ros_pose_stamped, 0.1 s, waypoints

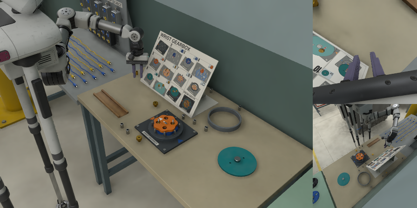R 668 -22 79, -10 -11 -99, -73 68 0, 26. Base. Camera -139 -1209 998, 49 62 -62, 78 -63 -2
pose: {position: {x: 0.6676, y: -0.0222, z: 0.0787}, orientation: {x: 0.398, y: -0.914, z: 0.031, w: 0.069}}
gripper: {position: 0.0258}
base: {forward: 0.0000, left: 0.0000, turn_left: 0.000}

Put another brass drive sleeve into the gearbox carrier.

pose: {position: {x: 0.7034, y: 0.0659, z: 0.0725}, orientation: {x: 0.474, y: -0.880, z: 0.007, w: 0.014}}
base: {forward: 0.0004, left: 0.0000, turn_left: -0.001}
